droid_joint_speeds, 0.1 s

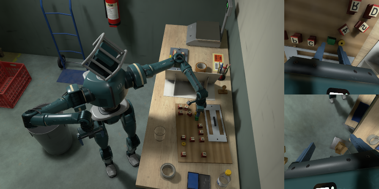R joints 132 53 -104 116 -59 97 -118, 360 -210 346, 0 0 -100, 0 100 0, 110. L joints 58 95 -75 94 92 -73 60, 331 563 88, 0 0 -100, -87 49 0, 39. Torso joints 500. Base. Camera 1133 -232 1560, -59 26 -76, 43 90 -3

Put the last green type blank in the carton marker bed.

[0.00, 0.01, 0.00, 0.01, 0.00, 0.00, 0.00, 0.00, -0.18, -0.14, -0.17, -0.14, -0.04, 0.34, 0.00, 0.65, 0.000, 0.000, 0.000, 0.00]
